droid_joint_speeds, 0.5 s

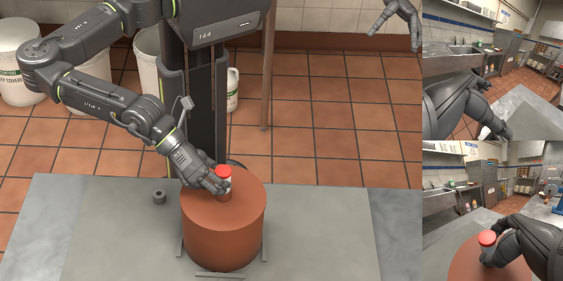R joints 87 71 -86 105 86 -36 60, 575 -243 230, 13 67 -74, 99 -17 2, 39, tips 13 12 104, 20 64 105, 5 64 105, -8 35 48, -19 35 44. L joints 93 80 -67 134 66 -66 115, 485 228 366, 45 -65 -61, -81 -59 3, 81, tips 13 10 103, 18 -89 104, 3 -89 105, -11 -90 102, -24 -88 86. Torso joints 772. Base. Camera 1298 -608 1140, -64 31 -70, 44 90 -1

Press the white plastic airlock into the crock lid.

[0.07, 0.08, 0.08, -0.04, 0.22, -0.13, -0.19, 0.17, 0.001, -0.017, 0.001, 0.000, 0.021, 0.001, 0.000, 0.020, 0.001, 0.000, -0.003, 0.014, 0.000, -0.003, 0.007, 0.00, 0.00, 0.00, 0.00, 0.00, 0.00, 0.00, 0.00, 0.000, 0.000, 0.000, 0.000, 0.000, 0.000, 0.000, 0.000, 0.000, 0.000, 0.000, 0.000, 0.000, 0.000, 0.000, 0.000, 0.000, 0.000, 0.000]
